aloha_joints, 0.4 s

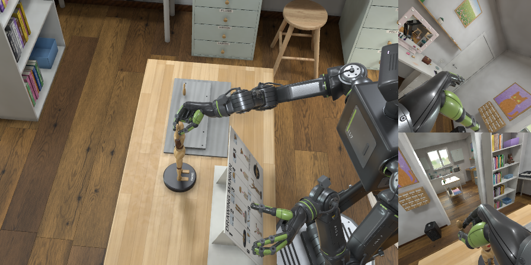R joints 68 13 -37 89 5 -90 102, 684 -113 386, 68 41 -61, 57 -82 9, 0, tips 16 37 123, 16 59 124, 7 45 62, -10 43 56, -22 42 51. L joints 44 26 -9 127 -14 -83 113, 555 305 485, 98 -22 2, -22 -97 -9, 96, tips 15 12 123, 21 -106 124, 4 -106 125, -13 -107 122, -28 -104 102. Torso joints 476. Base. Camera 839 824 1599, -14 -60 -79, -98 20 3
[0.759, 0.448, -0.165, 2.221, -0.240, -1.446, 1.973, 1.00, 0.015, 0.012, 0.123, 0.021, -0.106, 0.124, 0.004, -0.106, 0.125, -0.013, -0.107, 0.122, -0.028, -0.104, 0.102, 1.189, 0.228, -0.643, 1.555, 0.090, -1.577, 1.772, 0.00, 0.016, 0.037, 0.123, 0.016, 0.059, 0.124, 0.007, 0.045, 0.062, -0.010, 0.043, 0.056, -0.022, 0.042, 0.051, 0.476, 0.000, 0.000, 0.000]

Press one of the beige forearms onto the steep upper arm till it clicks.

[0.759, 0.448, -0.166, 2.220, -0.240, -1.446, 1.973, 1.00, 0.015, 0.012, 0.123, 0.021, -0.106, 0.124, 0.004, -0.106, 0.125, -0.013, -0.107, 0.122, -0.028, -0.104, 0.102, 1.170, 0.231, -0.646, 1.560, 0.082, -1.565, 1.778, 0.00, 0.017, 0.042, 0.121, 0.017, 0.053, 0.123, 0.007, 0.045, 0.062, -0.010, 0.043, 0.056, -0.021, 0.041, 0.051, 0.476, 0.000, 0.000, 0.000]
